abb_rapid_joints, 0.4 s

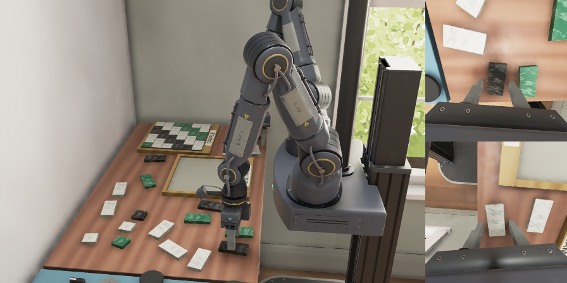R joints 33 20 4 140 -64 21 -68, 253 -312 42, 0 0 -100, 99 16 0, 52. L joints 3 25 -21 137 -41 15 10, 281 289 40, 0 0 -100, -12 -99 0, 51. Torso joints 528. Base. Camera 189 1340 864, 12 -89 -44, -99 -13 -2
T_ROB_R: MoveAbsJ [33.3,19.6,4.2,140.4,-63.7,21.0,-68.3], vmax, fine, tool0;
T_ROB_R: g_MoveTo 51.7;
T_ROB_L: MoveAbsJ [3.1,24.9,-21.1,137.5,-40.6,15.0,10.3], vmax, fine, tool0;
T_ROB_L: g_MoveTo 51.4;
Set_torso [527.9];
Set_base [0.0,0.0,0.0];

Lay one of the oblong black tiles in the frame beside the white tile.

T_ROB_L: MoveAbsJ [1.4,27.3,-22.9,137.3,-41.6,13.2,12.2], vmax, fine, tool0;
